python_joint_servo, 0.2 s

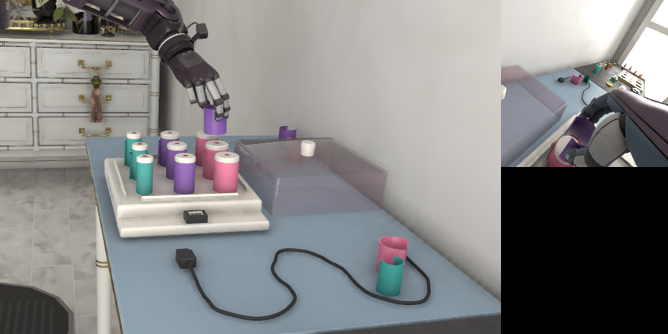R joints 105 76 -124 98 40 -67 120, 502 -493 158, 32 -4 -95, 27 -95 13, 35, tips 13 15 104, 20 62 105, 5 62 105, -8 36 47, -18 35 43. Torso joints 660. Base. Camera 249 -1611 418, 27 92 -30, 96 -26 7
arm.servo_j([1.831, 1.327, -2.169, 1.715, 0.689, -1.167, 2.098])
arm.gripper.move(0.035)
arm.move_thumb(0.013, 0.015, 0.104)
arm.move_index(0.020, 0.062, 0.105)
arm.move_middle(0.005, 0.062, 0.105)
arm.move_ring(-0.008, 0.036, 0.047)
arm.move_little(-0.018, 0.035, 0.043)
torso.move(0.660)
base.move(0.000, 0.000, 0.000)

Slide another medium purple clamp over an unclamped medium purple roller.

arm.servo_j([1.812, 1.516, -2.110, 1.707, 0.669, -1.014, 1.880])
arm.gripper.move(0.020)
arm.move_thumb(0.014, 0.034, 0.100)
arm.move_index(0.019, 0.053, 0.103)
arm.move_middle(0.005, 0.053, 0.103)
arm.move_little(-0.018, 0.035, 0.042)
